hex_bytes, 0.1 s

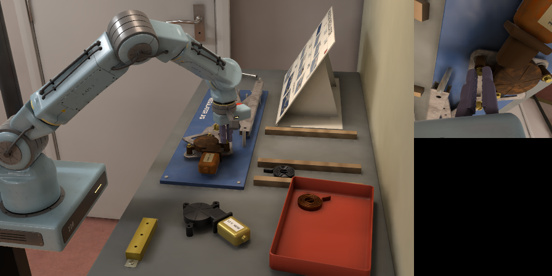R 25 671 1306, 0 100 0, -89 0 -46, 9. Base. Camera 727, -2 46 89, 100 4 0

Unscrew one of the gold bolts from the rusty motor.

8007FA7ED800800800FE9800800800
